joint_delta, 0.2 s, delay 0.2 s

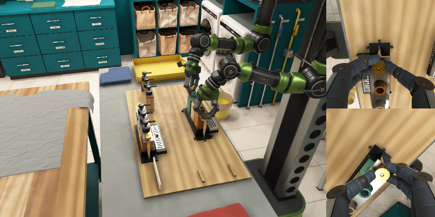R joints -9 -2 107 22 -72 145, 491 -118 151, -1 0 -100, -73 -69 1, 14, tips 0 -15 144, 12 15 146, -12 16 146. L joints -17 -3 108 -7 -65 -170, 494 109 151, 0 0 -100, 99 -13 0, 11, tips 0 14 143, 12 -9 144, -12 -18 145. Torso joints 838. Base. Camera 856 943 835, -16 -79 -59, -98 21 -1

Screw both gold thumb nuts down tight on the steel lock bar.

R463481520347568743486t500523488i500479491m500479491 L498499503500499502489t500477488i500509496m500525488 B500500500
